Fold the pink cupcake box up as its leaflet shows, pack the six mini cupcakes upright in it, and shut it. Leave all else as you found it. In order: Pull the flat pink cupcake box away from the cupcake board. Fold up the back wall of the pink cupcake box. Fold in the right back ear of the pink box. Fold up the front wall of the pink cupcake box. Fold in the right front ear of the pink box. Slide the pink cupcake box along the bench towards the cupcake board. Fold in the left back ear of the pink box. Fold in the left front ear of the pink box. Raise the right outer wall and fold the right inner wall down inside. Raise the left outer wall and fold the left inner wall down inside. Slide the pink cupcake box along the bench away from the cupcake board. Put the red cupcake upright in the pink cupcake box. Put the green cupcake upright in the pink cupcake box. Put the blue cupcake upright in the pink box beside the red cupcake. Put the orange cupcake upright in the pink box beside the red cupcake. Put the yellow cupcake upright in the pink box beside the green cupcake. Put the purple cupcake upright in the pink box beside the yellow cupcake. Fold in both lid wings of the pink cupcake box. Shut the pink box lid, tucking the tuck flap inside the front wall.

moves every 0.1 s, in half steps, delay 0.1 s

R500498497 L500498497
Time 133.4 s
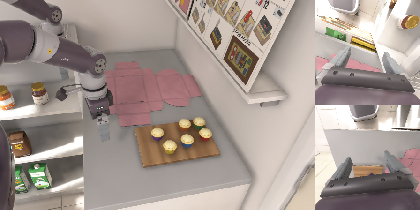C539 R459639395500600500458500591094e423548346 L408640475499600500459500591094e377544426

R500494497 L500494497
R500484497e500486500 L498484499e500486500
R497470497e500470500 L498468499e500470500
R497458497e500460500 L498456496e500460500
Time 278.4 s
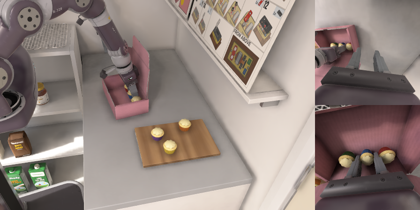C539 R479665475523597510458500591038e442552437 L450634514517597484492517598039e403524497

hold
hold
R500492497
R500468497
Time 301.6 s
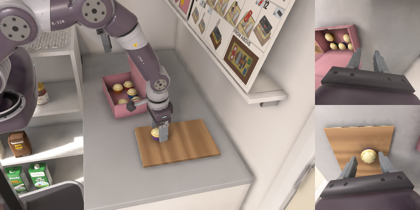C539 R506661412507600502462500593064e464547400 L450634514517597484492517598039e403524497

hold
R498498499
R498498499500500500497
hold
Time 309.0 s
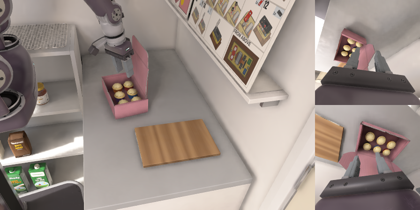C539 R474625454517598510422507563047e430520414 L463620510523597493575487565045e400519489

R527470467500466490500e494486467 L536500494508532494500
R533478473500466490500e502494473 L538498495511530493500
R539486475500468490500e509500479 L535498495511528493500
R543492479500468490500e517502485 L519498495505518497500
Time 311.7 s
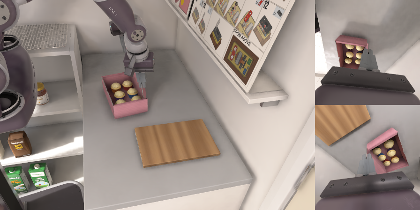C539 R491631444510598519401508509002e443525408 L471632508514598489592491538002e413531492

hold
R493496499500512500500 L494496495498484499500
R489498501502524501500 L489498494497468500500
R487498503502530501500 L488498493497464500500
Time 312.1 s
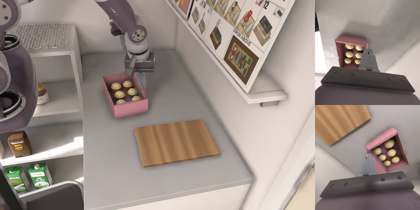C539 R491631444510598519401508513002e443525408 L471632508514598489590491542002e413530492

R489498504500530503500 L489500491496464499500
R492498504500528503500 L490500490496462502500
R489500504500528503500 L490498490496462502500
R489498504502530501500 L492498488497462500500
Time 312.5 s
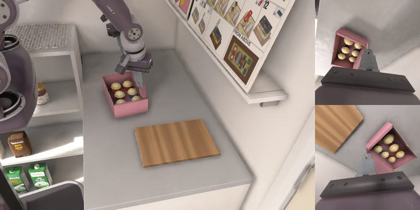C539 R489631444512598517406506534002e442524409 L469632506517598491576493565002e411528490

R489498504502530501500 L490498487497464500500
R489498507500528503500 L490498487497464500500
R489498507500528503500 L492498488497462500500
R489498507500528503500 L496498486497462500500
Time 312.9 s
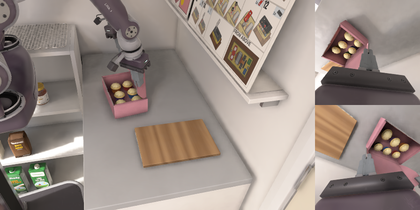C539 R487631445515598515416504555002e440523410 L467632504519598494555494583002e410526488

R491498508500530503500 L496498486497464500500
R491498508502530501500 L494498485497464500500
R491498508502528501500 L495498483497464500500
R492498509500528503500 L497498485497464500500
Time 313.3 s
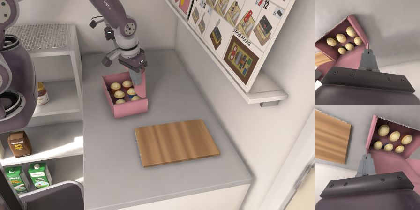C539 R486631447516598512431502572002e439523412 L466632502519598498529496596002e409525486

R494498511500528503500 L497498485497464500500
R494498511500528503500 L500498484497464500500
R492496509500530503500 L501498483497466500500
R492496509502530501500 L501498483496466499500
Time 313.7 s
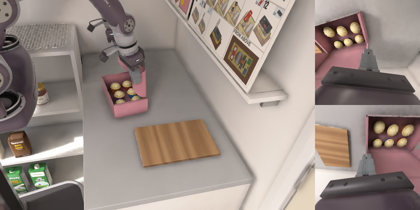C539 R485631449517598509448501585002e438524414 L466632499519598502502498600002e409524484

R494498511502528501500 L501498483497464500500
R496498512500528503500 L503498484497464500500
R494498511500526500500 L504498485497464500500
R487504503504516488500 L505496484498466499500
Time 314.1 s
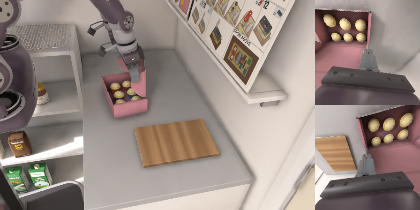C539 R484631451517598505469501595002e437524416 L466632497517598505474499597002e410524481

R481510495509506476500 L503498484500468497500
R478510492511500470500 L491502485505480491500
R475516493511498470500 L478506489511492483500
R474520494511498470500 L474510491515500479500
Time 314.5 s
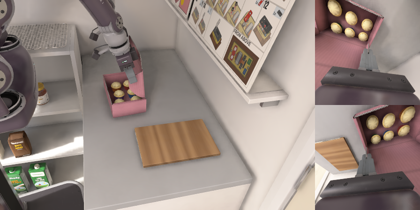C539 R481632450531595508477499597002e432523415 L467633494520597511453499589002e409524478

R475522493510498472500 L476512488515502479500
R476524491510498475500 L477516487515502479500
R478526492509498476500 L479518488515502479500
R481526492504496480500e478534492 L482518490514502483500e447546483
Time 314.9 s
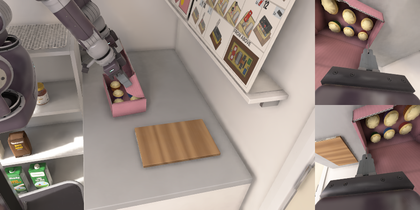C539 R477636449551584517475495597002e418534405 L462635493539590521453500588002e397528474

R485524493501494486500e503506518 L484518495510502488500e482520490
R494518501503494487500e505504517 L488516498508500491500e505502494
R494522498501492483500e502516517 L490518500511502486500e518500494
R489528494501492477500e499530517 L490518497516508480500e521504496
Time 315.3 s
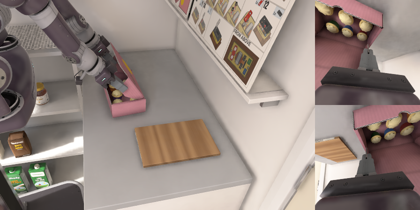C539 R474639447563574522472496596002e414539404 L458639492551582527454500589003e388536471

R489522494503494484500e501524514 L492514494516512477500e520512498
R494514498499496494500 L485524493518512478500
L491518495514510486500e517526495
L500506497510504490500e517512495
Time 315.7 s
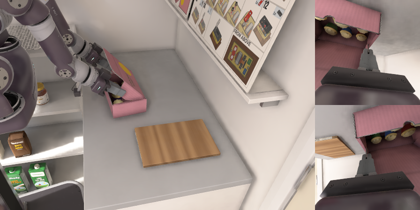C539 R472643446573563526468497595002e414544406 L455644491566569530460499592003e389540471

R496502502
hold
R497500503496498505528
R496500505
R495500506
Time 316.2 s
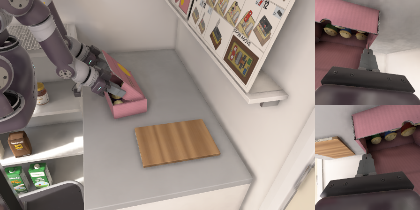C539 R472643446572564526468497595002e414544406 L455644491569566530461498592002e390541471

R483478502492500504500
R461446494483504505500
R465444474477502509500
R494474444470498517500
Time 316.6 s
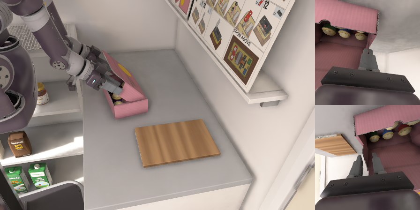C539 R467636445572567520470503595030e412538406 L455644490569565530462497593002e391541471

R518494437468492520500
R522494445469488522500
R517488460471488523500
R513482472473488524500
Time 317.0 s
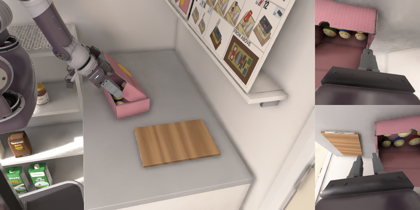C539 R470634433560580509462519591030e414528403 L455644490569565531462496592002e391541470

R511480480475486524500
R511478486478482524500
R512480489481480523500
R509480492484478523500
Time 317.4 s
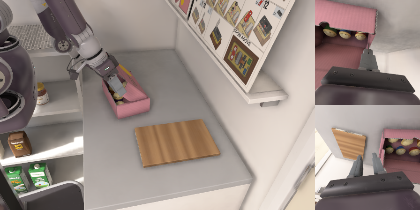C539 R473629429544590500448526581030e422518406 L455644490569565531462496592002e391541470

R508480496487476523500
R509480502488472521503
R508478506491470521500
R505476509494470521505
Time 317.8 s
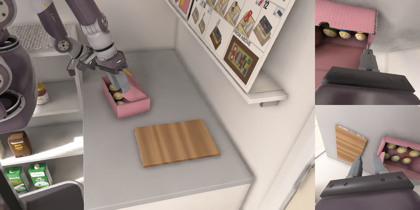C539 R474626429529596498429523567033e428512406 L455644490569565531462496592002e391541470

R504476514495468519500
R505476517495466516507
R502476520497466513500
R502474523498464512508
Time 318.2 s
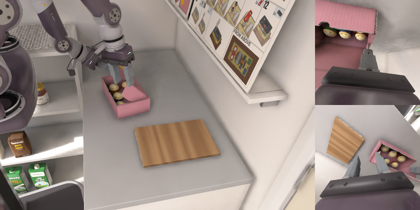C539 R476621432516599499413514547045e430512405 L455644490569565531462496592002e391541470

R503474525498464512500
R500474528498464509509
R499476533498464509500
R498480537498464509509
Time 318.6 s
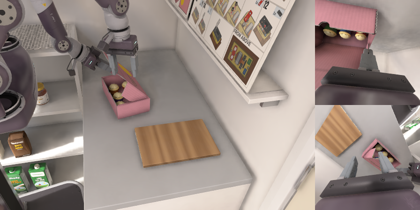C539 R476615438508600501403508522062e430512405 L455644490569565531462496592002e391541470

R495486545499464507500
R491490555499464504509
R487494564500464503500
R484500570500464503510
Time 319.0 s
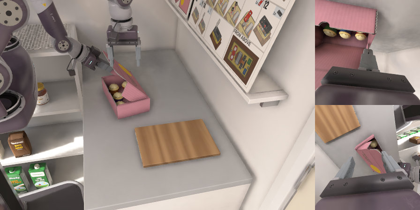C539 R475613449503600501400503494080e431514410 L455644490569565531462496592002e391541470

R483502574499464502500
R483500574499466502500
R485514553500474503500
R492536522
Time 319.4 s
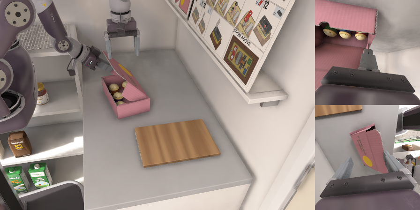C539 R471613465501600500405501469090e432519419 L455644490569565531462496592002e391541470

R496536502
hold
R501502498501500498500
hold
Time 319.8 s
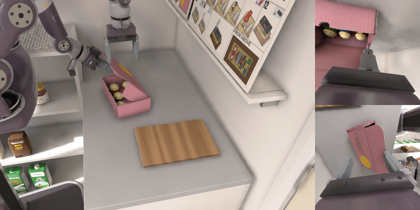C539 R470619466499600500406499466091e434522422 L456644491569565532462496592002e391542470

L497500500500500503528
L497500497
L498500496
Re498496499 L489476491499500502500e500472497
Re498496499 L470444486498500506500e487434494
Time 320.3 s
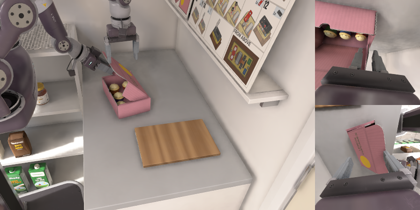C539 R471619466499600500406499466091e434522422 L455645490569566532462496592030e391542470

Re498498499 L462446508501502514500e486426504
Re500500500 L466474542508504525500e505446522
Re500500500 L476492558510508532500e514462530
L484492551509510536500
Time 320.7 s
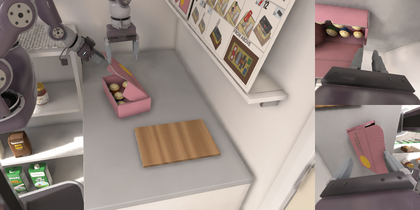C539 R471619466500600500406500466090e434522422 L448636493562572532464490593030e390529472

R495508496 L488486540508512535500
R485518493 L492482529505512535500
R479526491 L499480523503514534500
R479528491 L508482519502518533500
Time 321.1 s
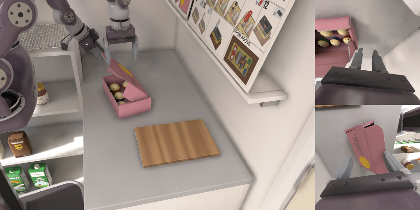C539 R469620465500600500406500466090e433522423 L446633502544584531477478595030e393521477

R484520495 L509490515499514523500e532480518
L503498505500506510500e505498507
R497500497e498502499 L500496500e485508496
Re502498501 Le478512492
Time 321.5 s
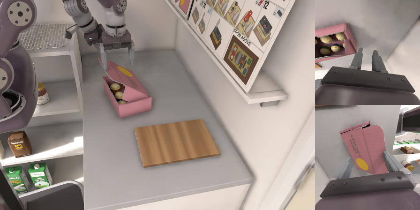C539 R466625465500600500406500466091e433522423 L447631506532591527490475596030e398516480

Re503498503 Le479512494
Re502500501 Le481514495
Re502502501 Le481514495
Re500500500 Le479514494
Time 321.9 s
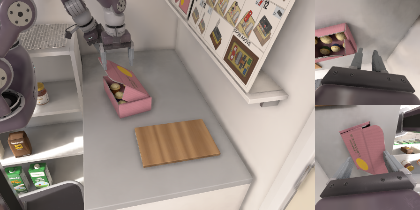C539 R466625464500600500406500466090e433522423 L447631505533590527489475596030e394519478

R497500497 L498498499499502502496e486510499
R493510496e498500499 L506496502497508510500e520492511
R487520494 L517494511496516520496
R485528493 L526496516494522523500
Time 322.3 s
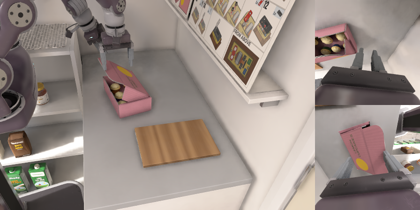C539 R465625464500600500406500466090e433522423 L448631506531592526493475597026e393520479

R485532493 L533502517491526524496
R485532496 L537504512491530521500
R484530495 L540504504489532517496
R485530493 L541506500487532513500
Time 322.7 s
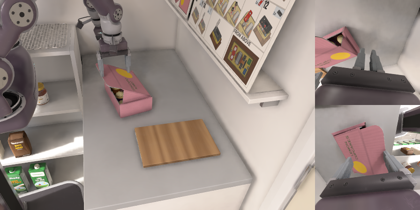C539 R463632463500600500406500466090e433524425 L455631510518597516515482597019e406518485

R487532494 L545512495488534508496
R488534496 L548516492489536504500
R491532495 L549518491489536501500
R493532496 L549518491489536501500
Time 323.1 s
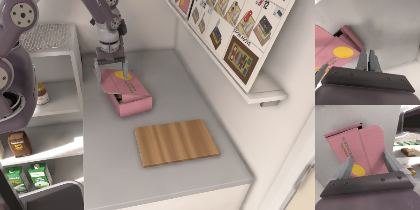C539 R460639462500600500406500466090e434527428 L465634509512599503540493592011e414525490

R493534496 L547518490489534501496
R495534496 L547520487489534501500
R497532497 L545520485489536501495
R497524497 L543522476488536498500
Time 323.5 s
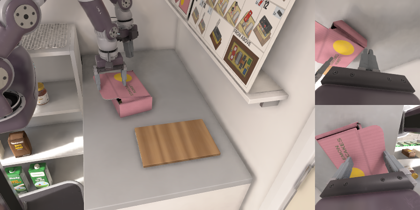C539 R459647462500600500406500466090e436531431 L475639507509599491562502578003e422535493

L541524466489534494500
L535526451492534491500
L529530436492534488500
L525532428492534488500
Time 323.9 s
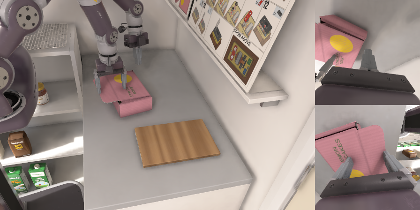C539 R459650462500600500406500466090e437533432 L484645501507598481581506559000e428544493

L524536427492532488500
L521548427489526486500
L514564429483518486500
L508552452488510490500
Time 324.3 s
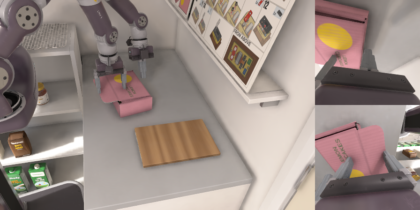C539 R459650462500600500406500466090e437533432 L490653485510595471592502538000e433552488

L499524479494504495500
L497506495
hold
hold
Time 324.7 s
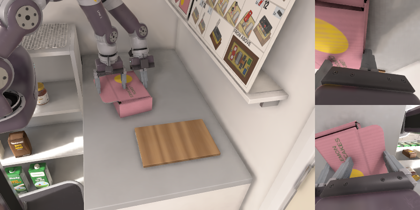C539 R458650462500600500406500466090e437533432 L491659479513593465594500533000e435557487

hold
hold
R501500498
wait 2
L503500505504494501500
L511498512506488502500
L512512504502490501500
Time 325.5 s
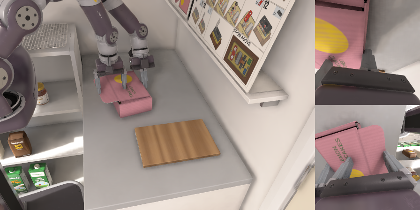C539 R459650462500600500406500466090e437533432 L492659479513593466594500535000e436557487

R501500498500498497504 L505526491496496499500
R513504500495494491500 L500520487
R523512501493492484500 L495506491
R522516502498494477500
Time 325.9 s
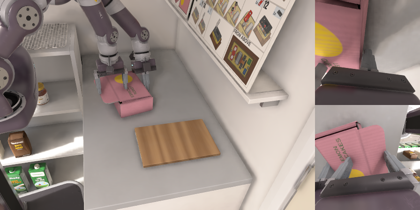C539 R460651462503600499407502464094e437534433 L494663479514593465592501538000e437561487

R514518501506498471500
R510514503511500470500
R509512505513500472500
R513508506512500473500 L497502497
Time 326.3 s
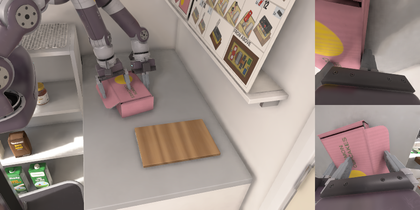C539 R464654462521598501410520462094e434535435 L493663479514593465592500539000e437560487

R515506507512500473500
R511504506510500482500
R505502504502500494500
R493500496494500508500
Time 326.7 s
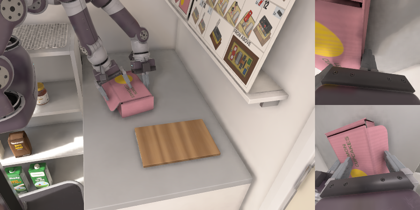C539 R465655463535593509414536464094e430537434 L493663479514593466592500539000e437561487

R475494490490502518500
R459492484493502518500
R450494479497500510500
R454498480500500500500
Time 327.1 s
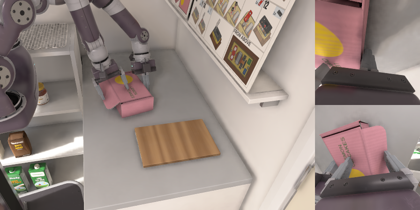C539 R461654461525597504411525463094e431534435 L493664479514593465592501539000e437561487

R467502483502500494500
R486508491504500485500
R501514498508500481500
R513508506507500485500
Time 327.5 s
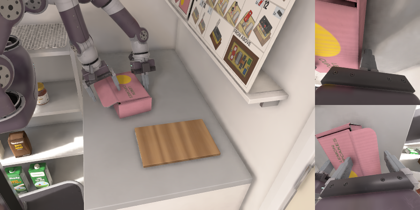C539 R454654458530595505412530463094e426534434 L493663478514593466592500538000e437561486

R522500508
R526492509
R526486509
R522480508501500498500
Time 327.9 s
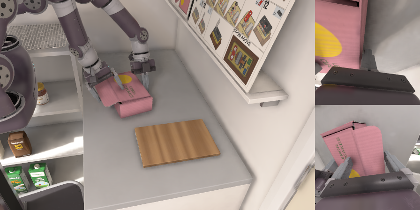C539 R458655460536593508414536464094e425537433 L493663478514593466592500538000e437561486

R521476506
R522474508
R525476507
R526480509
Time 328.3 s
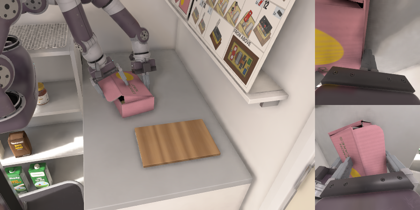C539 R463650462536593509414537464094e427533432 L494664479515593466592500539000e437561487

R528484510500502500500
R530490511499502502500
R531494513497500503494
R531498513497500503500
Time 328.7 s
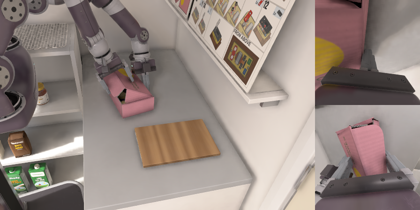C539 R468647464535593508414535464094e430532432 L493664479514593466592500539000e437561486

R530502511500500503500
R518502507
R506498502
hold
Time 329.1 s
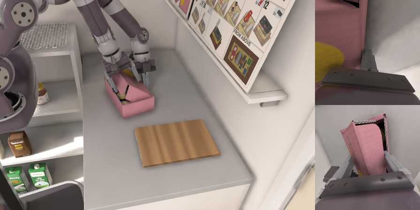C539 R474648467532594507413532463089e435533433 L493663479514593466592500539000e437560486

R500498500498500499490
hold
hold
hold
